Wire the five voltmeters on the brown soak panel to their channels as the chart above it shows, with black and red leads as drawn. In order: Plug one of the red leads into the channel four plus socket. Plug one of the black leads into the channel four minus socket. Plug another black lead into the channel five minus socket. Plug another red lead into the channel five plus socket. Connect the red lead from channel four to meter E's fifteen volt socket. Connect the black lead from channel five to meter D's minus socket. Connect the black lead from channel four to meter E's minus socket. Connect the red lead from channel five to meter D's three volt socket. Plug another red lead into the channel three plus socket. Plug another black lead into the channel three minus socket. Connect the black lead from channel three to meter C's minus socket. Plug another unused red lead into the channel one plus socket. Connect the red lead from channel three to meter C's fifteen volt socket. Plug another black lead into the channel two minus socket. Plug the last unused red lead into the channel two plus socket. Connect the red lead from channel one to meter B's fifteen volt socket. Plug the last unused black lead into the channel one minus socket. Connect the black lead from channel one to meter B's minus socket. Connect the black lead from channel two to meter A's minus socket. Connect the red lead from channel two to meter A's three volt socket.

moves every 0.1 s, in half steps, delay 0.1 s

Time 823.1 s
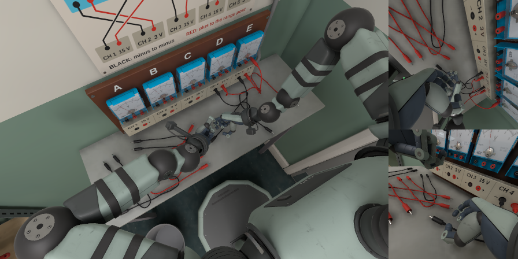C568 R523684321460581457427500568012t514522590i515557591m505536562r492534555e588584346 L514647321554505584507400502011t514477590i515444591m505464563r491466555e441591241

R482534483
R497524495
R503516498
hold
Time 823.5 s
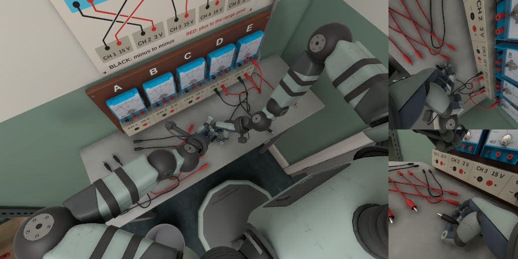C568 R519690319460581458428500569012t514522590i515557591m505536562r492534555e582592345 L513647321554505584507400502011t514477590i515444591m505464563r491466555e441591242

hold
Rr500500501
hold
R503504498
R502504496
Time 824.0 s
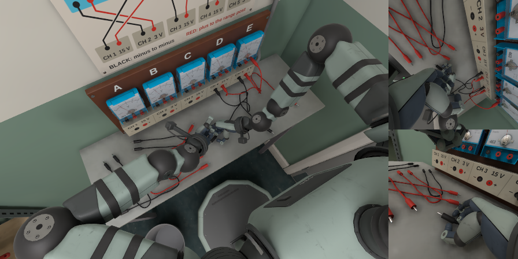C568 R519690319460582459428499569011t515522590i515556591m505536562r492534555e582593345 L513647321554505584507400502011t514477590i515444591m505464563r491466555e441591241

R501502494t500501501i500498500
Rt500504500i500495500
hold
Rt500504500i501495500
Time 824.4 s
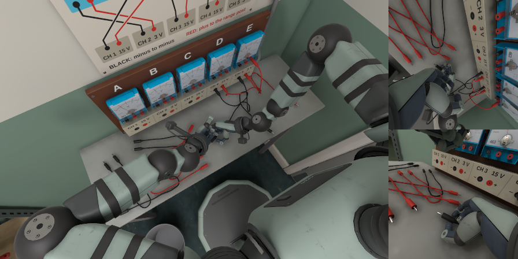C568 R519690318460582459428499569008t515524590i515554592m505536562r492534556e582593345 L513647321554505584507400502011t514477590i515444591m505464563r491466555e441591242

Ri501495500
Ri501495500
Rt499502500i500497500
Rt500500499i500498499
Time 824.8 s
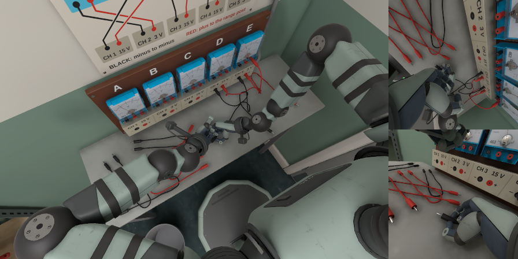C568 R519690318460582459428499569003t515527590i516549592m505536562r492534556e582593345 L513647321554505584507400502011t514477590i515444591m505464563r491466555e441591242

Rt500503498i501495497m500500498r500500498
Rt500506497i501493496m500500497
Rr500500497
Rm500500497
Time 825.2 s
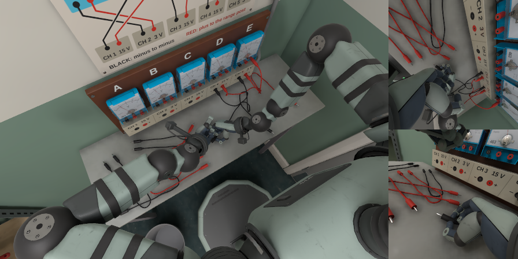C568 R519690318460582459428499569002t515527590i516547591m506536560r491534554e582593345 L513647321554505584507400502011t514477590i515444591m505464563r491466555e441591241

Rr500500498
Rt501506498m500500497r500500498
Rr500500498
R503498498t501508497i501492496m500500497r500500498
